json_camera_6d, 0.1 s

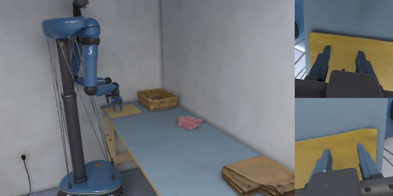R -261 111 2316, 11 95 30, -92 20 -32, 50. L -352 51 2541, 11 95 29, 93 -21 32, 50. Base. Camera 788, -5 -96 -28
{"right": {"position": [-0.261, 0.111, 2.316], "rotation": [0.365, 0.243, -0.899, -0.925, 0.204, -0.321], "gripper": 0.050}, "left": {"position": [-0.352, 0.051, 2.541], "rotation": [-0.361, -0.234, 0.903, 0.926, -0.209, 0.316], "gripper": 0.050}, "base": [0.000, 0.000, 0.000]}

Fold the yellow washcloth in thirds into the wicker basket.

{"right": {"position": [-0.247, 0.120, 2.327], "rotation": [0.364, 0.238, -0.901, -0.929, 0.167, -0.331], "gripper": 0.050}, "left": {"position": [-0.337, 0.061, 2.548], "rotation": [-0.365, -0.235, 0.901, 0.928, -0.165, 0.333], "gripper": 0.050}, "base": [0.000, 0.000, 0.000]}
